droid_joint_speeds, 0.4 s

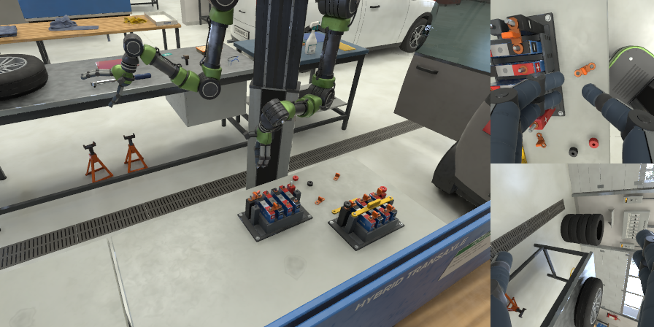R joints 61 5 126 0 -109 -1, 338 -672 388, 44 -76 -47, 24 -41 88, 126, tips 0 -75 146, 12 74 147, -12 74 147. L joints -28 -4 109 31 -112 63, 389 6 181, 25 -6 -97, -86 -48 -19, 19, tips 0 19 145, 12 -17 146, -12 -18 146. Torso joints 841. Base. Camera 1377 127 911, -79 -14 -60, -20 98 3

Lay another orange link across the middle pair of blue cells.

[-0.01, 0.01, -0.01, -0.01, 0.00, 0.01, 0.00, 0.000, 0.000, 0.000, 0.000, 0.000, 0.000, 0.000, 0.000, 0.000, 0.00, 0.14, -0.50, -0.02, 0.10, -0.05, 0.84, 0.000, 0.000, 0.000, 0.000, 0.000, 0.000, 0.000, 0.000, 0.000, 0.000, 0.000, 0.000, 0.000]
